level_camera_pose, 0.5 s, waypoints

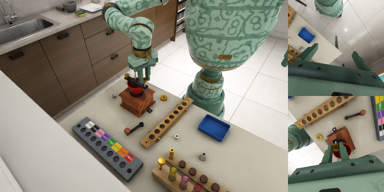R -16 466 585, 1 100 0, -82 1 -58, 22. L 519 347 492, 1 100 0, 99 -1 -13, 110. Base. Camera 654, -3 70 72, 100 4 0
R496616396501600500418501442022 L630587373501600500599499487110 B500500500

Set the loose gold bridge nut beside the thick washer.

R493607404502600500402502482000
